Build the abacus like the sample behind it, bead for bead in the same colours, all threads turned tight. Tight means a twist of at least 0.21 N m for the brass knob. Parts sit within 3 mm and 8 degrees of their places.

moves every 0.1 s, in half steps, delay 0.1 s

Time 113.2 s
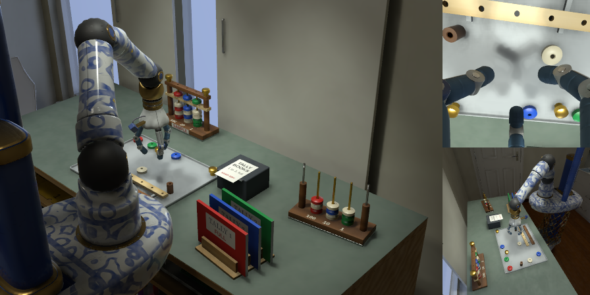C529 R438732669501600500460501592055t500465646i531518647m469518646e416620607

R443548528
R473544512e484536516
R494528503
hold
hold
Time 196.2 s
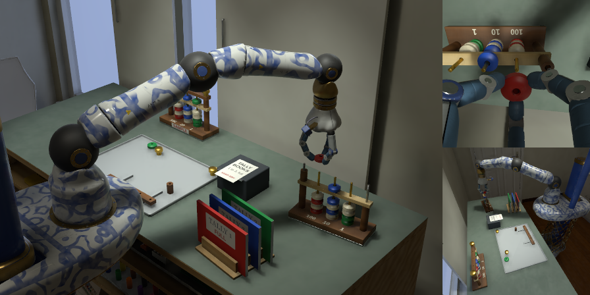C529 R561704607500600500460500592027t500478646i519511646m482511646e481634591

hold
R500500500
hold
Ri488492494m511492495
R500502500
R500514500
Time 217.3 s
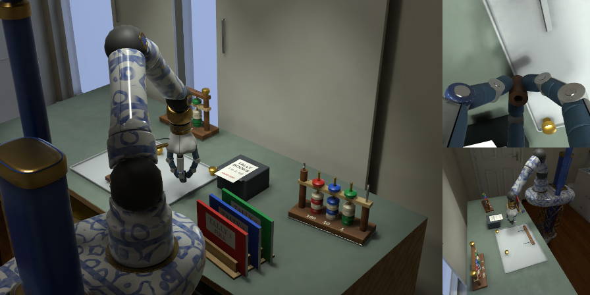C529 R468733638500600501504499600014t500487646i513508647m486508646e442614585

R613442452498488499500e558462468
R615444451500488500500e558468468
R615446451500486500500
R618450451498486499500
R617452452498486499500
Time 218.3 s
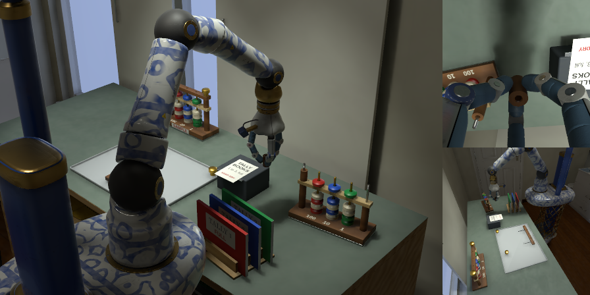C529 R531705611500600500478500598014t500487646i513508647m486508646e475603569

R624472449499486497500
R624480449501486498500
R624486449500488500500
R627496447500488500500
R625502447501490498500
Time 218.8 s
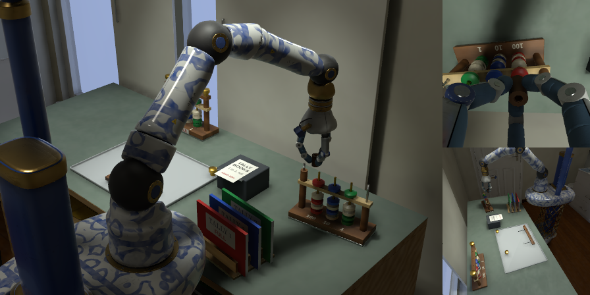C529 R560700599499600500467500594014t500487646i513508647m486508646e491609566

R614508453501492498500
R600512459501494498500
R573518471501496498500
R545522481
R520514493501498498500
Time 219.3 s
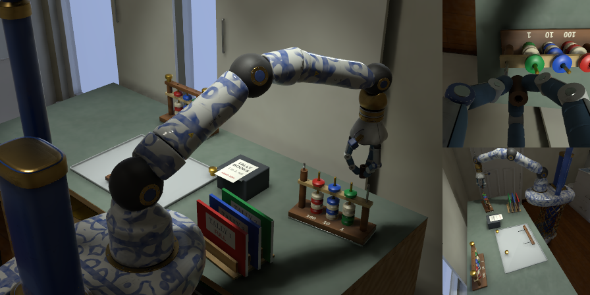C529 R588703586499600500461500592014t500487646i513508647m486508646e513627560

R505506498
hold
R500498500499500497500
R500498500e495500509
hold
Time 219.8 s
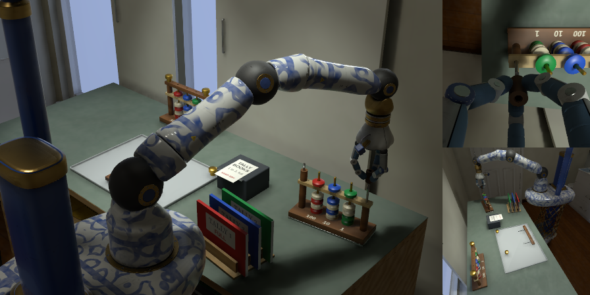C529 R589704586500600500460500592014t500487646i513508647m486508646e513628560

hold
R500510500
R499520502
R499528502
R498530499
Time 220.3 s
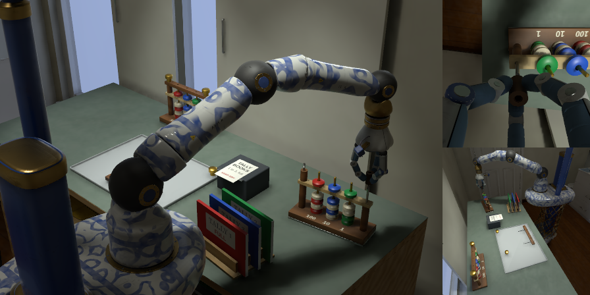C529 R589706586500600500460500592014t500487646i513508647m486508646e513629561

R498542499
R500552500
R500550500
R500538500
R500520500
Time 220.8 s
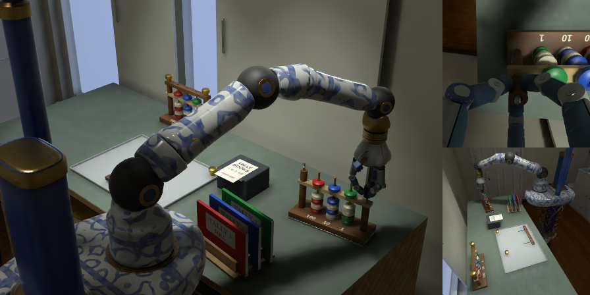C529 R589718586500600500460500592014t500487646i513508647m486508646e514633562

hold
R500500500
hold
Rt500507497i489494494m510495495
Rt500503499i496498498m504498499
R500498500t500499500i501500500m499500500
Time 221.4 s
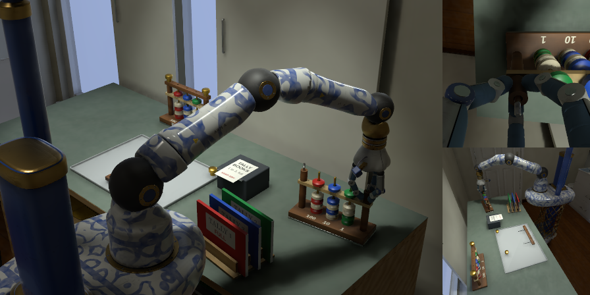C529 R589720586500600500460500592014t500487646i513508647m486508646e515633562

R500496500t500499500i501501500m499501500
Rt500498500i501501500m499501500
R500496500t500498499i502501499m498501499
R500492500t500493499i505503499m495503499
R498474499t500488500i509505500m491506500
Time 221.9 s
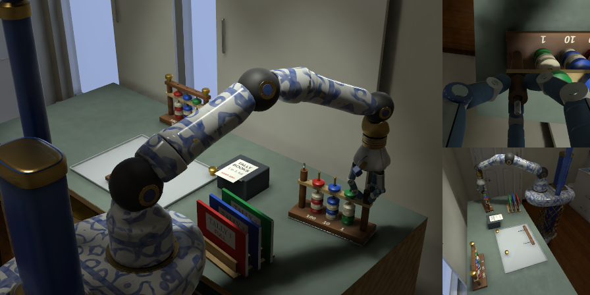C529 R589719586500600500460500592019t500484646i516509647m484509646e514633562

R498450499t500484500i513507500m487508500
R498428499501502503500t500485501i512507501m487507501
R495420502501504503500t500491500m492504500
R466438511500506500500
R432464524500510500500i502501500e440438522
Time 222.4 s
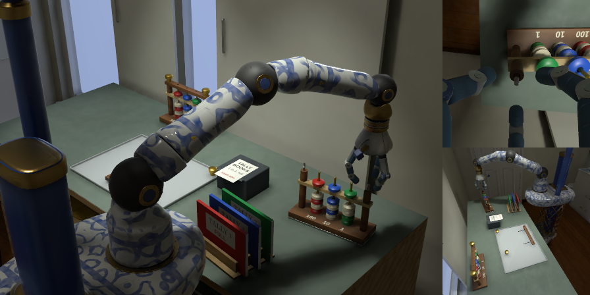C529 R589706586500600500461500592053t500465647i529517647m470517647e513628560

R401482535499514502500t500499500
R384490541499518502500
R372494542499520502500
R370496543499522502500
R368502546499526502500
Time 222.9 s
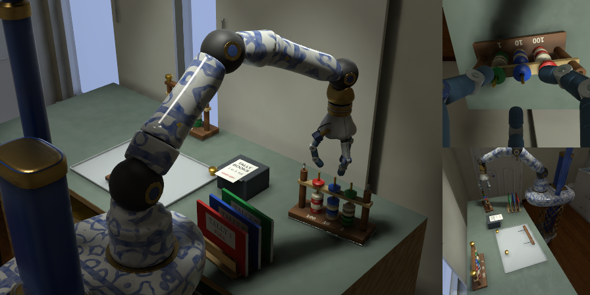C529 R564700595500600500474500596056t500464647i531518647m469518646e493610565

R369508547499528502500e414462512
R370514545499528502500
R371518544499528502500
R371524544499530502500
R373528545499532502500
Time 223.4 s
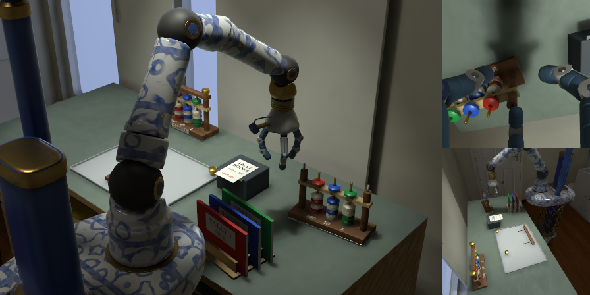C529 R527703608501600500500500600056t500464647i531518647m469518646e467599567

R372530546499532502500e431498514
R374532543499532502500e432502515
R374534543499530502500e435506515
R376534544502530501500e437510516
R376534544502530501500e434514516
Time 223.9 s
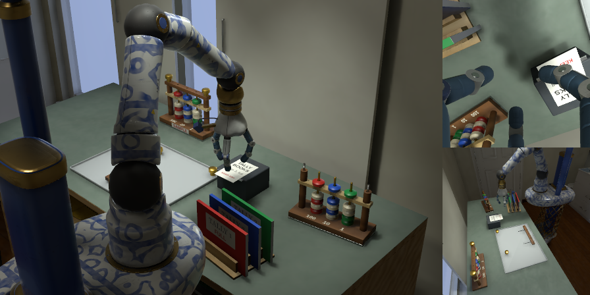C529 R497711619500600499526500597056t500464647i531518647m469518646e453599571

R374534543499532502500
R374536543499530502500
R376538544500528500500
R376538544502526501500
R376538544502524501500
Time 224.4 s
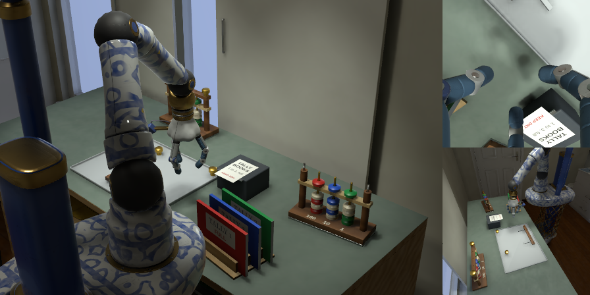C529 R462721632501600499553500585056t500464647i531518647m469518646e432607576

R376540544502522501500e429546518
R377542542502520501500e427554517
R390544538501516503500
R407546533501514503500
R440548522
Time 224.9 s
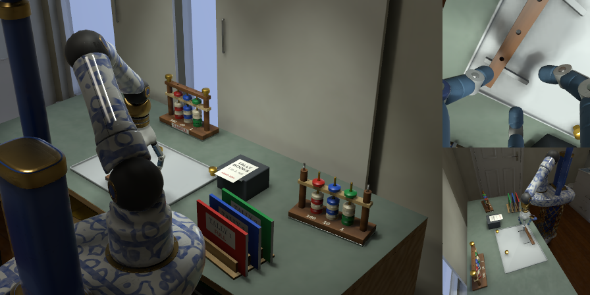C529 R431733643500600499567500574056t500464647i531518647m469518646e416620581

R472544510
R494526503502500501500
R500510500
hold
hold
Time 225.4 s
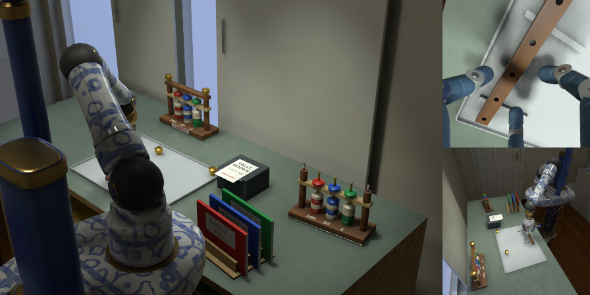C529 R425740645500600500569500573056t500464647i531518647m469518646e414625583

R501516503t500503500i497498500m502499500
R500532504t500505500i495497500m504498500
R501538503t500505500
R502534501t500505500i495497500m504498500
R500520500t500505500i495497499m504498500
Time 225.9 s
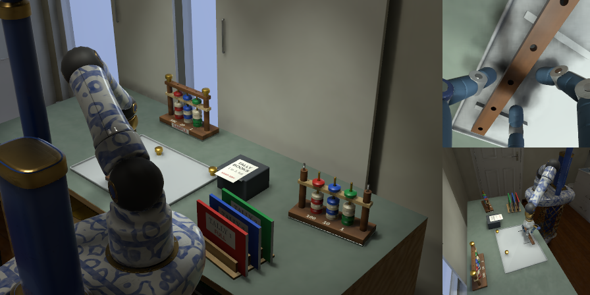C529 R425746645500600500569500573047t500469647i527515647m472516646e414629586

Rt500505500i495497499m504498500
Rt500505500i495497500m504498500
Rt500505500i496498500m504498500
Rt500505500i496498500m504498500
Rt500502500i496497500m504498500
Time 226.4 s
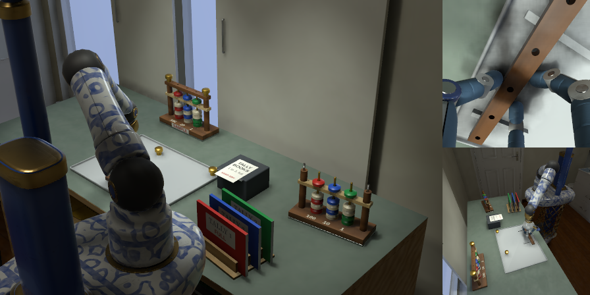C529 R425748645500600500569500573034t500476647i520512647m477513646e414630586

Rt500499500i501500500m504498500
Ri501500500m504497500
Rm504497500
Rm504497500
Rm504497500
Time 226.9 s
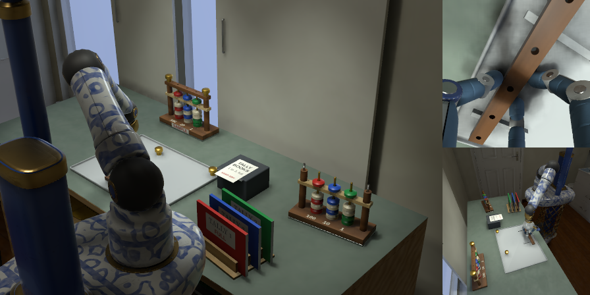C529 R425748645500600500569500573031t500475647i520512647m482511647e414630586

Rm504497500
Rt500504499i497498499m503498499
Rt500508497i492495497m506496496
R500496500
R500474500t500508497m504495497
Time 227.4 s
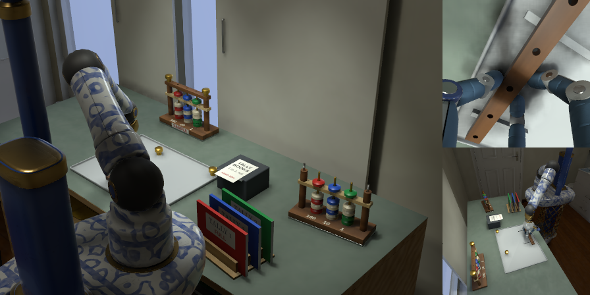C529 R425748645500600500569500573026t500476647i518511646m486510647e414630586

R506450497t500507498m504495498
R536436488
R572434478e528446479
R605440471
R619448465498498499500
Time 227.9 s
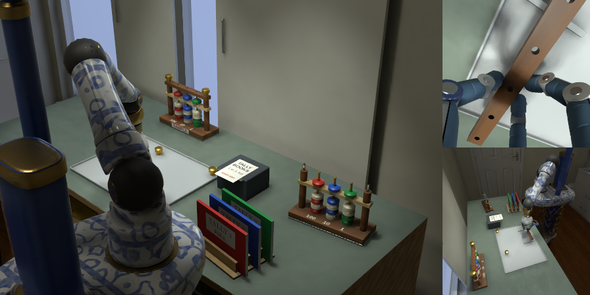C529 R432736643500600500569500573022t500476647i514510645m488510645e418620582

R628452463498496499500
R629454464
R630456462500496500500
R632456463
R630456462498496499500e559478489
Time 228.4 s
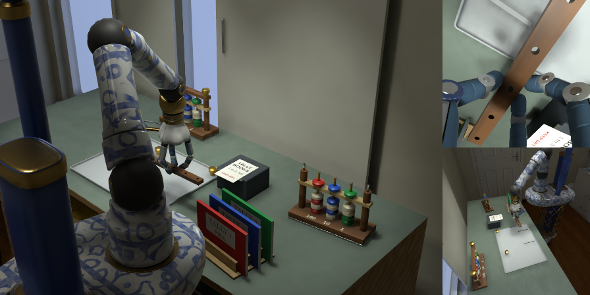C529 R468722633499600501566500575022t500476647i514510645m488510645e438606578

R629458464e555484491
R629460464499496497500e559488491
R629462464e563492493
R630462462500496500500e565496494
R631462465500496500500e565502497
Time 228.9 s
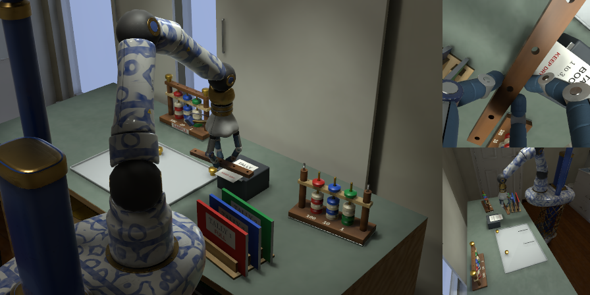C529 R501712623500600500564500577022t500476647i514510645m488510645e454603575

R632464463e567508498
R632466463501496498500e569514499
R632470463
R635478462
R635486462498498499500
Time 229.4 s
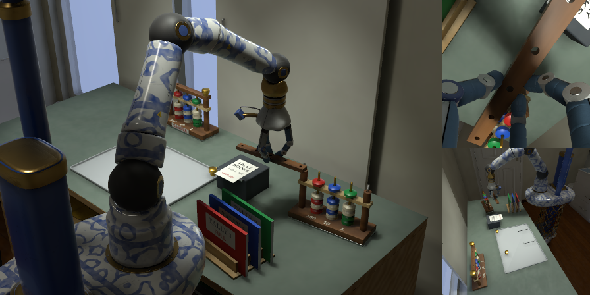C529 R536703613499600500562500579022t500476647i514510645m489510645e474608575

R633496461498496499500
R625506463501496498500
R611514467
R578522479
R550526488
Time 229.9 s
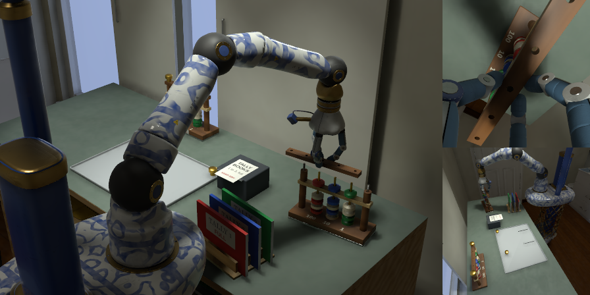C529 R565703604499600500560501580022t500476647i514510645m489510645e493618574

R521518495
hold
hold
hold
R501510503
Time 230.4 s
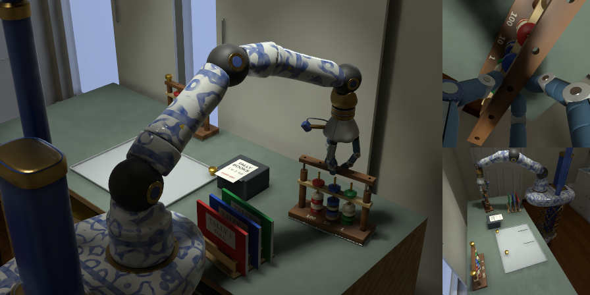C529 R571707602500600500560500580022t500476647i514510645m489510645e498623573

R502518501499500502500
R500522500
R500524500
R500524500
R500520500
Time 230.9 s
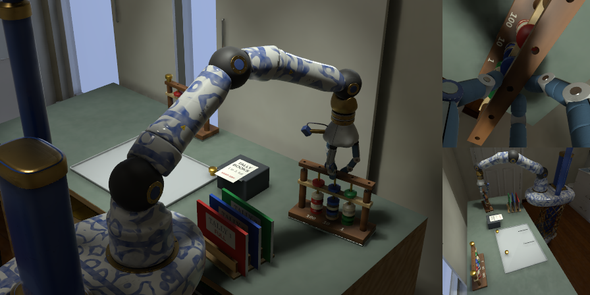C529 R571712602499600500560501580022t500476647i514510645m489510645e499625574

R501512498
hold
hold
hold
R500500500499498502500t500504499i499498499m501497499
Rt500501500i499500500m500499500e500506504
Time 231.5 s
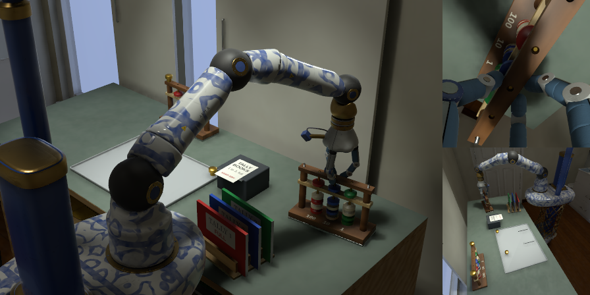C529 R571714602499600500560501580022t500476647i514510645m489510645e500626574

R500500500500500500500t500499500i501501500m499501500
Rt500498500i502501500m498501500
Rt500498499i503501500m497501500
Rt500497499i503501500m497501500
Rt500493500i509504501m488505501
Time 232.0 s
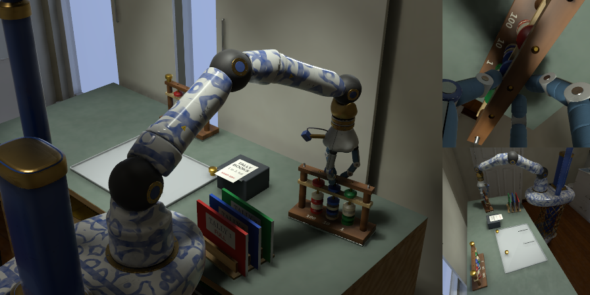C529 R572715602498600499559501580026t500474647i515511645m487511645e500627575

Rt500495500i509504501m488504501
Rt500498500i508503501
Rm494501501
hold
Ri502500500
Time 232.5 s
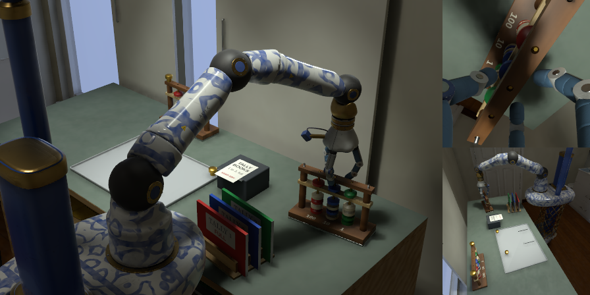C529 R571715602498600500559501580045t500469647i526515646m474515647e500627575

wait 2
R500476500t500505500i496498500m504498500
R496450503t500504499i496498499m505497498
R482432513500498500500t500502500i499500501m502499500
R461430529500494500500t500501500i499500500m502499500
R430452553500492500500t500504499i496498499m505497499
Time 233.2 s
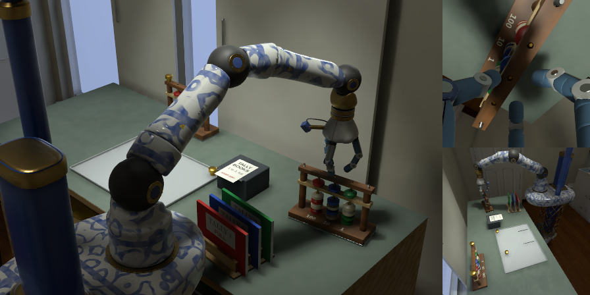C529 R570706603499600500559501581038t500473646i524514646m477513646e497623574

R406484572500490500500t500502500i498499500m501500500e434474525
R393506583500486500500t500502499i497498499m503498499e430484532
R393514583500486500500t500499501i501500501m498501501e435490531
R394520581499486502500e441498529
R393526583500484500500
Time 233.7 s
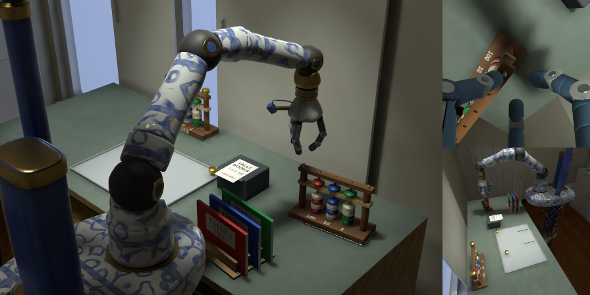C529 R545702623499600500550501587034t500474646i522513646m479512646e478616581

R394532581500482500500
R396534582500482500500
R397536580502484501500
R397538580502484501500
R399544577502484501500e454538534
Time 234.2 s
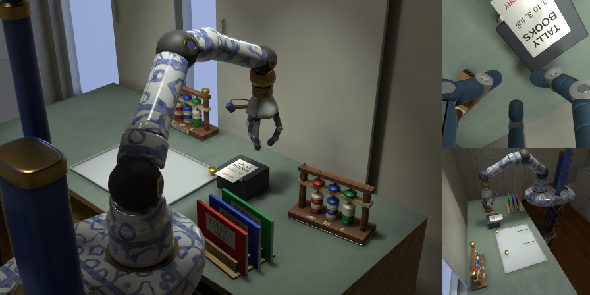C529 R520710643500600499537501593036t500474647i523513647m478513647e468619587

R400552578500486500500
R404562575501488498500
R412570568503488499500
R428578556502490501500
R446580544502492501500
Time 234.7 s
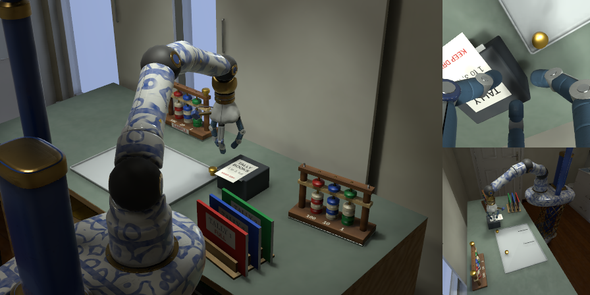C529 R493726664500600499524501597036t500474647i523513647m478513647e457636598

R470572525
R488554509
R499528502
R502510501
hold
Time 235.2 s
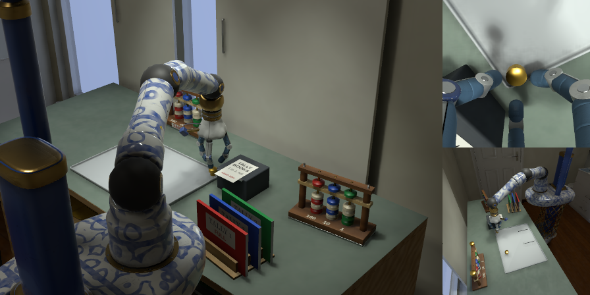C529 R487740669500600500522500598036t500474647i523513647m478513647e457645600

hold
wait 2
R499514497
R498528499
R498534499
R500530500
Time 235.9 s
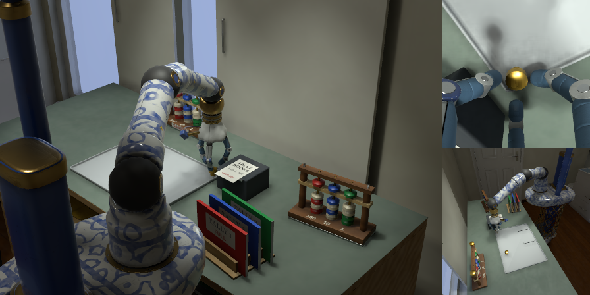C529 R487744669500600500522500598036t500474647i523513647m478513647e457648601

R500518500
hold
hold
hold
Rt500506500i495498500m505497500
hold
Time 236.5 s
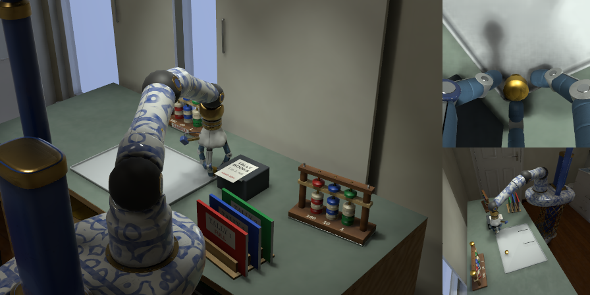C529 R487747669500600500522500598036t500474647i523513647m478513647e457649601

Rt500506500i495497500m505497500
Rt500502499i498499499m502499499
Rt500508497i491494496m510495496
Rt500512495i486492493m515491492
Rt500511495m514492493
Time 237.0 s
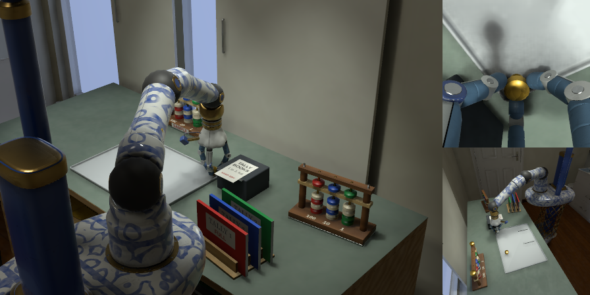C529 R487747669500600500522500598024t500481646i518510646m483510646e457649601

hold
Rt500509496i488493494m512493494
Rm511493494
hold
R500486500500498500500
R500462500m512493494
R506432494500492500500
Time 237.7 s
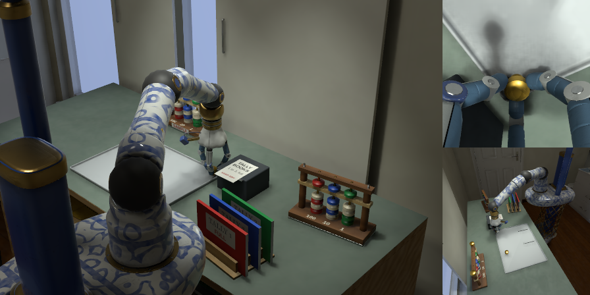C529 R487746669500600500521500598023t500481646i517510646m484510646e457647601

R515404485500482500500e493436483
R538396468500472500500t500510495i486492492m514491492e504422472
R566404447500466500500
R588418432498460499500
R599428424498454499500t500512495i485492493m515491492
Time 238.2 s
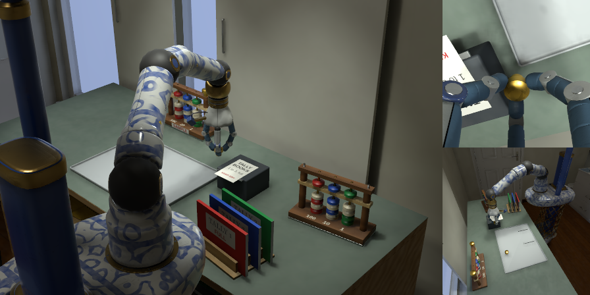C529 R494725663500600501504499600022t500481646i517510646m484509646e458632595

R600438420498450499500t500513494i484491491m517491490
R604446418500448500500t500514494i483490491m518490490
R605452416500446500500
R606454414498444499500e554466456
R608456415498442499500e553474458
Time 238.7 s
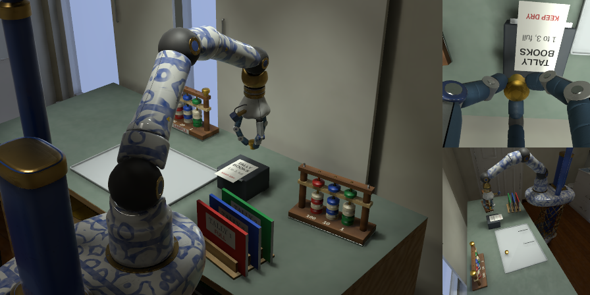C529 R520709642500600501461499592022t500481646i517510646m484509646e472616583

R607458417498442499500t500513494i484491491m516491491e555482457
R608464415499442497500e559488455
R608470415501444498500e560496457
R609480414500446500500
R612490413498448499500
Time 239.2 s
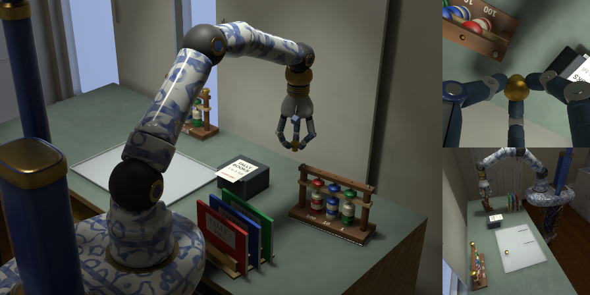C529 R551699617500600501417500556022t500481646i517510646m484509646e491612569

R611500415498452499500
R611504415501456498500
R608508415501462498500
R598510421501468498500
R579514438501476498500
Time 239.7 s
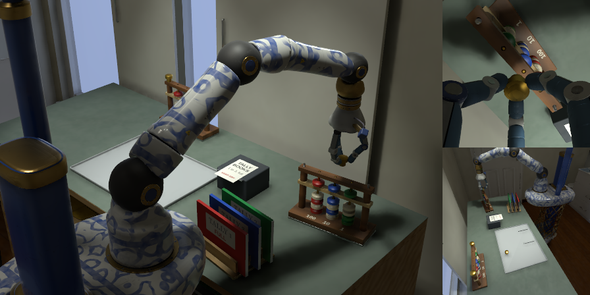C529 R579699595500600500402500520022t500481646i517510646m484509646e509621559

R554520459501486498500
R530518478
R512508491
hold
hold
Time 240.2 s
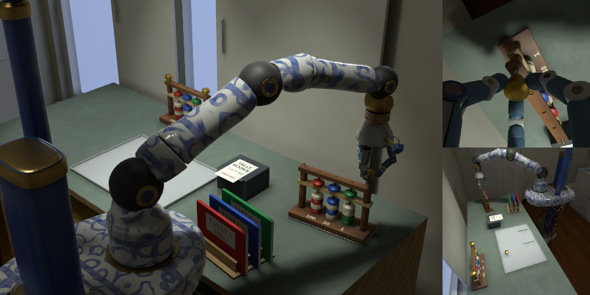C529 R589703586500600501401500512022t500481646i517510646m484509646e515627555

R499500502498500499500
hold
hold
R501504498500492500500
R501510498500482500500
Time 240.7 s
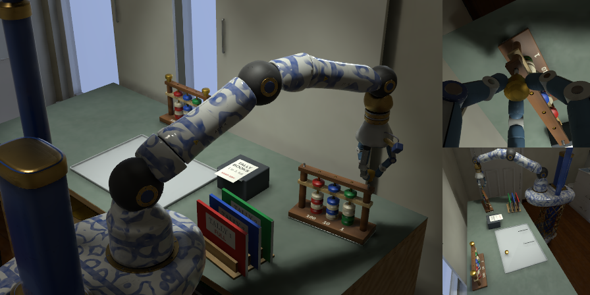C529 R589703587500600500401500512022t500481646i517510646m484509646e515627556

R500514500500478500500
R500514500500478500500
R500510500
R500508500
R498508499
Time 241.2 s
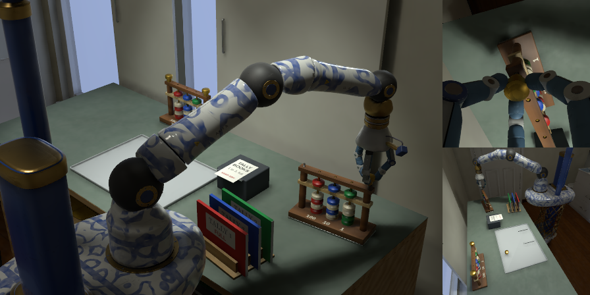C529 R590706587500600500400500496022t500481646i517510646m484509646e516628555

R498508499
R500508500
R500508500
hold
hold
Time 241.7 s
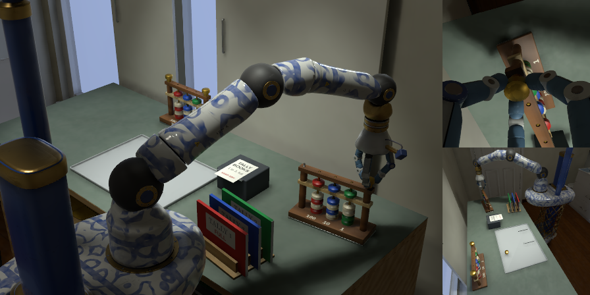C529 R589708586500600500400500496022t500481646i517510646m484509646e516628556

R500502500500528500500e496502511
R500502500500562500500
R500502500500590500500
R500502500502606501500
R499502502501616503500
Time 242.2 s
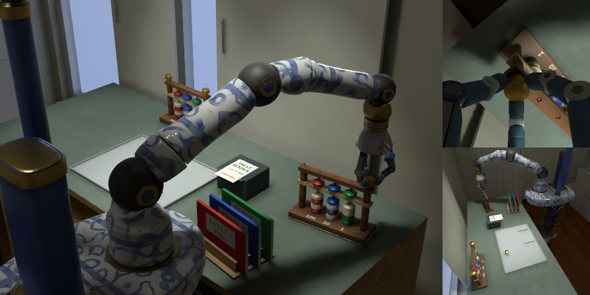C529 R589708586501600500414501550022t500481646i517510646m484509646e514628558

R501502503499618502500
R501502503499618502500
R501502503500618500500
R501504503502618501500e492510519
R501502503502616501500
